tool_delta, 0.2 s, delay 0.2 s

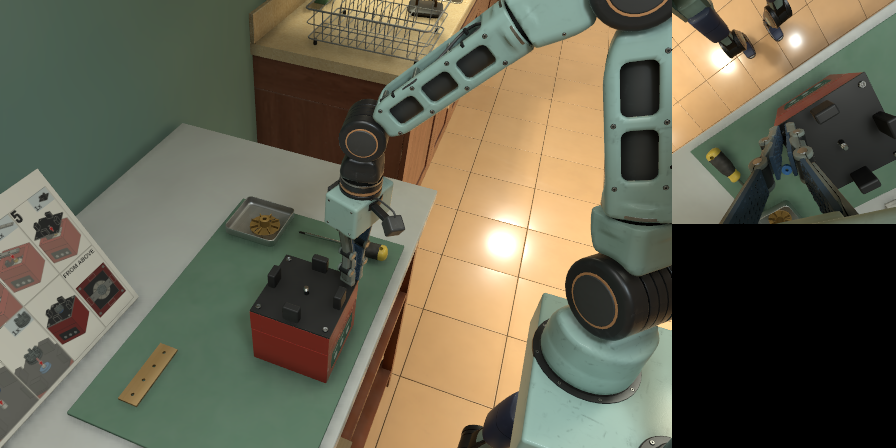R 60 691 650, 0 100 0, -64 0 -77, 7. Base. Camera 855, 3 67 74, 100 -5 0

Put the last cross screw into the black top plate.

R500500500500500610493
